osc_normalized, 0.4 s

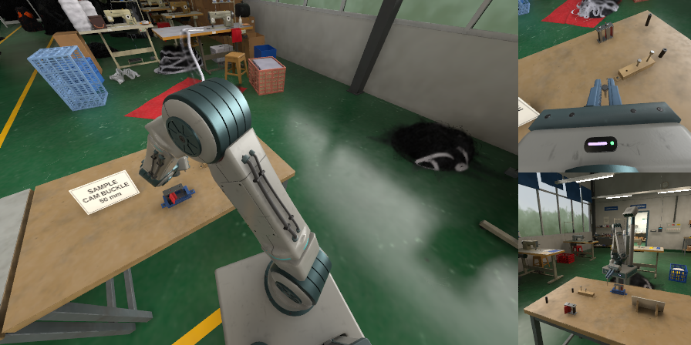R 591 273 157, 81 -13 -58, -15 -99 0, 12. Base. Camera -2 125 665, 63 -21 -75, -32 -95 0

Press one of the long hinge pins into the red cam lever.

[-0.349, 0.331, 0.037, 0.001, -0.003, 0.093, 0.99, 0.000, 0.000, 0.000]
